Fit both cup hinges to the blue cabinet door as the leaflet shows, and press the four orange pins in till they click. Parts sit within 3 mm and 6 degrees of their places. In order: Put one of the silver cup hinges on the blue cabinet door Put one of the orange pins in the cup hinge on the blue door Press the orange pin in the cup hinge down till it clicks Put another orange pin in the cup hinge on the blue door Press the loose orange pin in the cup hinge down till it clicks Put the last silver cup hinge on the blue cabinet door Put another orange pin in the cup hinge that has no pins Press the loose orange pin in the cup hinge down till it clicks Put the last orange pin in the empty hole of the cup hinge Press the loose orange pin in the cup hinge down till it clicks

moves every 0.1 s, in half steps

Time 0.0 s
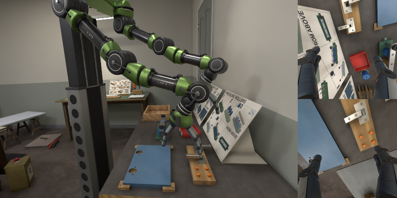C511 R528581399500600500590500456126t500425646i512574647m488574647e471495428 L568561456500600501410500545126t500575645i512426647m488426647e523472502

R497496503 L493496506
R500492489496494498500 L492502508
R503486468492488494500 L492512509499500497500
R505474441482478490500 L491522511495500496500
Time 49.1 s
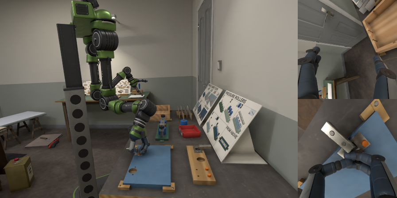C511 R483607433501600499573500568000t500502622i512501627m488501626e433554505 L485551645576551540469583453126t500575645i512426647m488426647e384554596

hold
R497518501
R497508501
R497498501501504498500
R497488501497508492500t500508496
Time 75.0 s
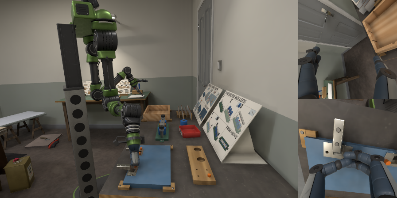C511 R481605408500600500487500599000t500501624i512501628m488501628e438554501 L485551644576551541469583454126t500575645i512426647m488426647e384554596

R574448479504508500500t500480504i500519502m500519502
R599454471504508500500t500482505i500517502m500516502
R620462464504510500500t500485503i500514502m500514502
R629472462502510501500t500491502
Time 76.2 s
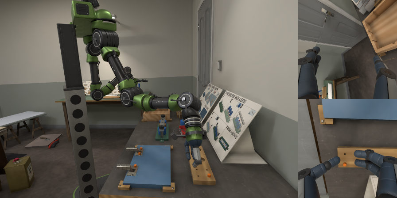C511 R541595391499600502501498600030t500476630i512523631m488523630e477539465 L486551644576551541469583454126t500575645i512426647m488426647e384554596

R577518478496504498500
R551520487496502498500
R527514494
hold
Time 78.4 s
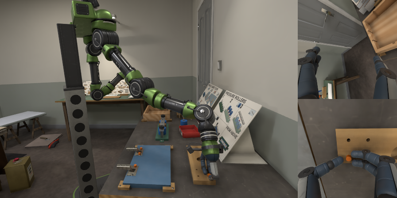C511 R552608387500600500504500600014t500484629i512515631m488516631e489527458 L485551644576551541469583454126t500575645i512426647m488426647e384554596

Rt500504501i500495500m500495500
Rt500504501i500495500m500495500
Rt500504501i500495500m500495500
Rt500505500i500495500m500495500
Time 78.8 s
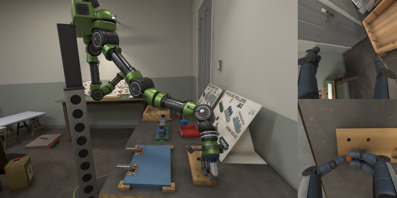C511 R552608387500600500504500600004t500489629i512510631m488510631e489527458 L485551644576551541469583454126t500575645i512426647m488426647e384554596

Rt500501500i500495500m500494500
Rt500501499i500499499m500499499
Rt500503498i500498498m500498498
hold
Rm500498498
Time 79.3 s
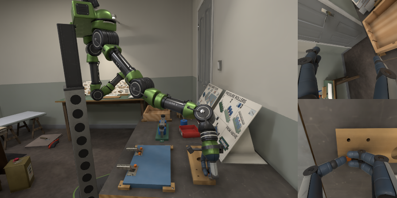C511 R552608387500600500504500600001t500490629i512508630m488508631e489527458 L485551644576551541469583454126t500575645i512426647m488426647e384554596

Rt500503499i500498499
hold
hold
R497490503
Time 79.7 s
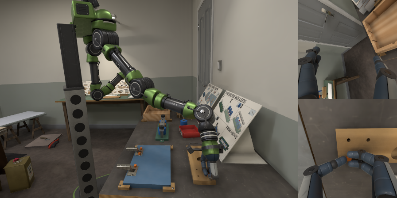C511 R552608387500600500504500600000t500490629i512508630m488508630e489527458 L485551644576551541469583454126t500575645i512426647m488426647e384554596

R497480503
R497470501
R493464501500502500500
R477458503500508500500
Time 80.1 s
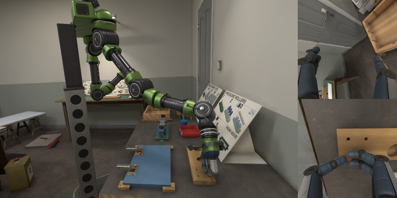C511 R552604387500600500504500600000t500490629i512508630m488508630e488529459 L485551644576551541469583454126t500575645i512426647m488426647e384554596

R456454505500516500500
R425454507500524500500
R395458512499532502500
R373466513499536502500
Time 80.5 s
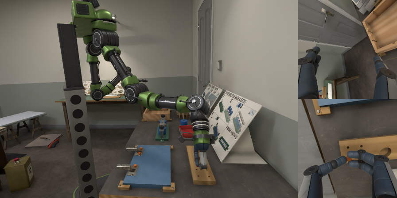C511 R542597388500600500516500599000t500491629i512508630m488508630e480536463 L485551644576551541469583454126t500575645i512426647m488426647e384554596

R363474515499540502500
R357482515499540502500
R357488515502540501500
R356494517502540501500
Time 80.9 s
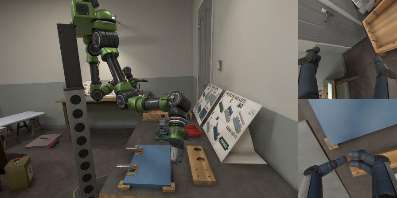C511 R519593391500600499538501592000t500491629i512508630m488508630e467545470 L485551644576551541469583454126t500575645i512426647m488426647e384554596

R357498515502542501500
R357502515499542502500
R357506515500540500500
R368510513500538500500
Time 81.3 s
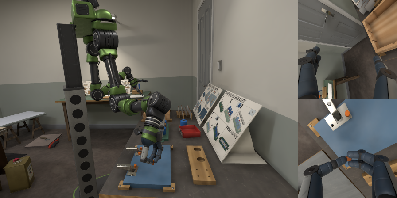C511 R498594393500600499557501582000t500491629i512508630m488508630e455550477 L485551644576551541469583454126t500575645i512426647m488426647e384554596

R383516513500534500500
R413520511500526500500
R440524509502520501500
R466516503
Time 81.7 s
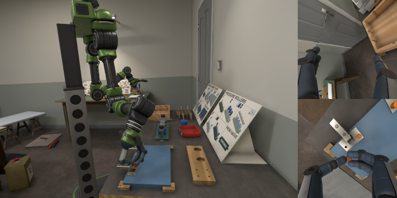C511 R479597395501600500572500570000t500491629i512508630m488508630e449552482 L485551644576551541469583454126t500575645i512426647m488426647e384554596

R484510502
R493502501499502502500
R497500501
hold
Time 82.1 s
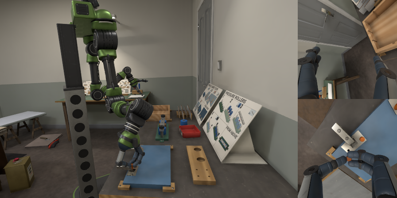C511 R477598395500600500574500568000t500491629i512508630m488508630e448552482 L485551644576551541469583454126t500575645i512426647m488426647e384554596

hold
R497508501
R499516502
R499524502
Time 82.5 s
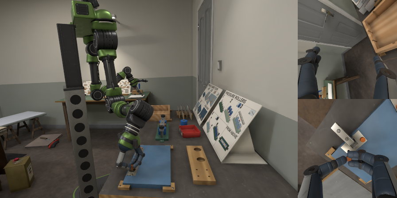C511 R478600395500600500574500568000t500491629i512508630m488508630e448552482 L485551644576551541469583454126t500575645i512426647m488426647e384554596

R499522502
R497520501
R497514501
R497512501
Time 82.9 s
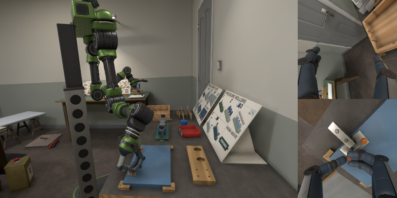C511 R478603395500600500574500568000t500491629i512508630m488508630e448552482 L485551644576551541469583454126t500575645i512426647m488426647e384554596

R497508501
R497508501
R498508499
R497508501
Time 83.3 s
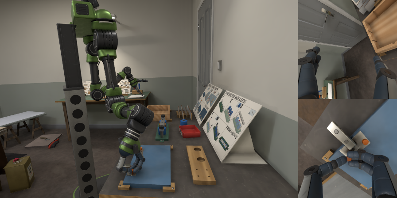C511 R477605395500600500574500568000t500491629i512508630m488508630e448552482 L485551644576551541469583454126t500575645i512426647m488426647e384554596

R497508501
R497508501
hold
hold
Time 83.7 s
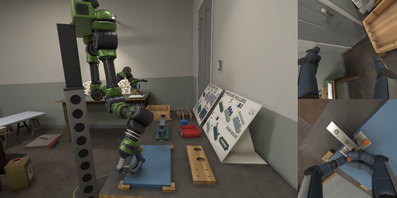C511 R477606395500600500573501568000t500491628i512507630m488508630e448552482 L485551644576551541469583454126t500575645i512426647m488426647e384554596

hold
R499502502t500501499i500499499m500499500
R499500502t500497500i500503500m500503500
R499498502t500493501i500508501m500508501
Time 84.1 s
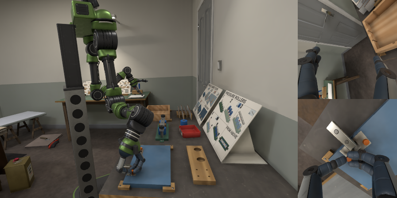C511 R477606395500600500574500568001t500490628i512508630m488508630e448552482 L485551644576551541469583454126t500575645i512426647m488426647e384554596

R499496502t500492501i500509501m500509501
R497486501i500509501m500508501
R499478502
R500478504i500502500m500501500
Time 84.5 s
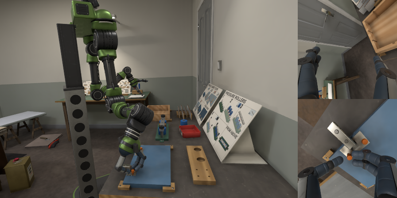C511 R478603395500600500574500568018t500482629i512518631m488518631e448552482 L485551644576551541469583454126t500575645i512426647m488426647e384554596

R504484506
R504490506i500499500
hold
hold
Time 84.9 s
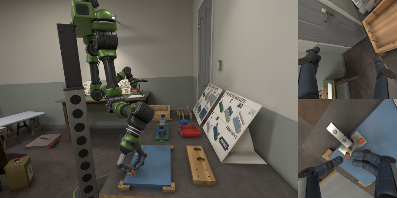C511 R478602396500600500574500568018t500482629i512517631m488517631e448552483 L485551644576551541469583454126t500575645i512426647m488426647e384554596

hold
Rt500504500i500496500m500496500
Rt500505500i500495500m500495500
Ri500495500m500495500
Rt500505500i500495500m500495500
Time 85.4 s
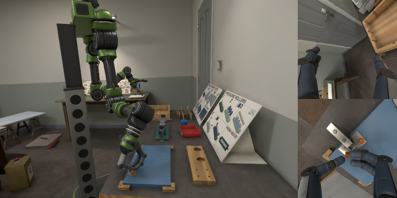C511 R478602396500600500574500568009t500487629i512513631m488512631e448552483 L485551644576551541469583454126t500575645i512426647m488426647e384554596

Rt500505500i500495500m500495500
Rt500505500i500495500m500495500
Rt500505500i500495500m500495500
Rt500501500i500499500m500499500
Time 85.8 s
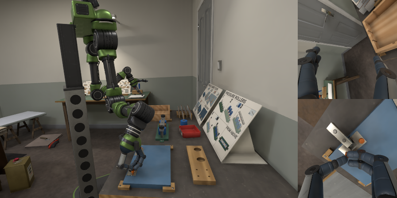C511 R478602396500600500574500568000t500493629i512507631m488507631e448552483 L485551644576551541469583454126t500575645i512426647m488426647e384554596

R497500501t500505497i500496498m500496498
R498504504t500510493i500492495m500492495
R500510504t500515488i500487492m500487492
R500514504t500514489i500488493m500488493
R499516502t500512491
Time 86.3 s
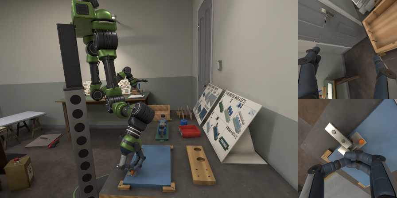C511 R479603397500600500574500568000t500499625i512502628m488502628e448552483 L485551644576551541469583454126t500575645i512426647m488426647e384554596

R496518498i500490494
R494518498t500510493
R494520498t500508495i500491495m500491495
R494522498
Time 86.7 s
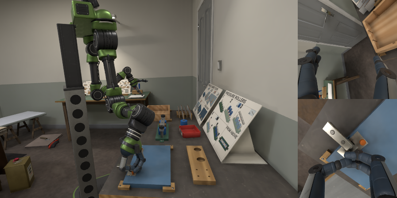C511 R479605396500600499573501568000t500501623i512502628m488502627e448552483 L485551644576551541469583453126t500575645i512426647m488426647e384554596

R494526498t500508495
R494530499t500509495
R494532499t500509495i500490495m500490495
R496530500
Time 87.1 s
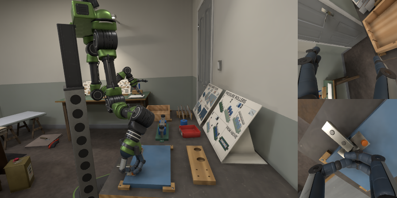C511 R478607396500600499573501568000t500501623i512502627m488502627e448552483 L485551645576551540469583453126t500575645i512426647m488426647e384554596

hold
hold
hold
R497518501
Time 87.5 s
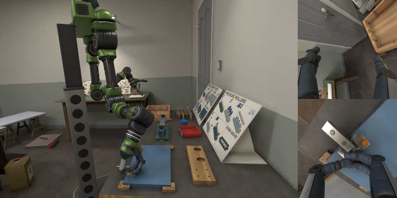C511 R478607396500600499573501568000t500501622i512502627m488501626e448552482 L485551645576551540469583453126t500575645i512426647m488426647e384554596

R497508501
R497496501502498501500
R497482503502496501500t500508496i500491496m500491496
R495460507503490499500t500497507i500502505m500502505
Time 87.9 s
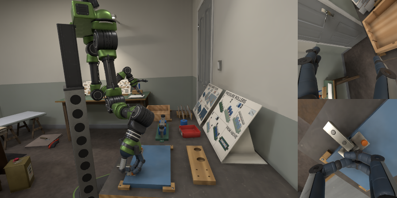C511 R478606396500600500573500569000t500501624i512501628m488501628e448552483 L485551644576551541469583454126t500575645i512426647m488426647e384554596

R494434513501484498500t500473518i500525515m500525515
R491410531501474498500t500458520i500541516m500542516
R488400554501468498500t500456515i500541512m500541512
R486404579500464500500t500468504i500530504m500530504
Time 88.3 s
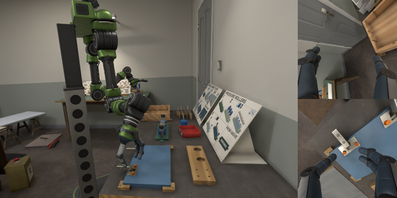C511 R477591402501600500562499579064t500459646i512540646m488540646e446553487 L485551644576551541469583454126t500575645i512426647m488426647e384554596

R483414595500462500500t500481500i500518501m500517501
R484428600500464500500t500490500
R484440593500466500500
R487450571500474500500
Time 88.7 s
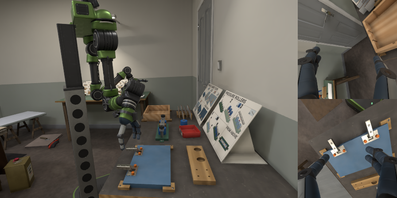C511 R475580416501600500546500589089t500446645i512553646m488552646e439554499 L485551644576551541469583454126t500575645i512426647m488426647e384554596

R491458546500480500500
R495472522
R497486507502494501500
hold
